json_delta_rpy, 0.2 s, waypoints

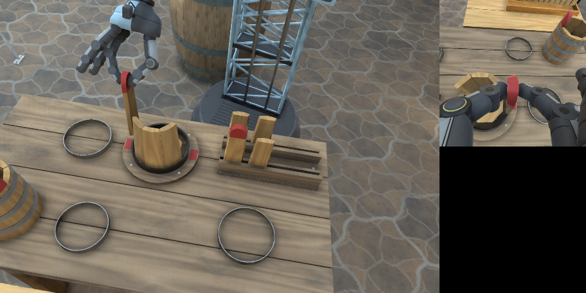R 711 -173 1053, 70 8 -71, 18 -98 7, 8, tips 0 -18 175, 30 99 175, 0 14 177, -30 96 176. Base. Camera 1201 246 1630, -56 -18 -81, -39 92 7

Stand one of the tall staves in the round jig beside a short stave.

{"arm": {"position": {"x": 6.4, "y": 0.1, "z": -31.5}, "rotation": {"roll": 0.5, "pitch": -0.5, "yaw": 1.5}, "grip": 0.00, "thumb": {"thumb_x": 0.0, "thumb_y": 18.4, "thumb_z": -8.3}, "middle": {"middle_x": 0.0, "middle_y": -28.9, "middle_z": -14.3}, "ring": {"ring_x": 0.0, "ring_y": 0.7, "ring_z": -0.5}}, "base": {"forward": -0.2, "left": 0.0, "turn_left": 0.0}}
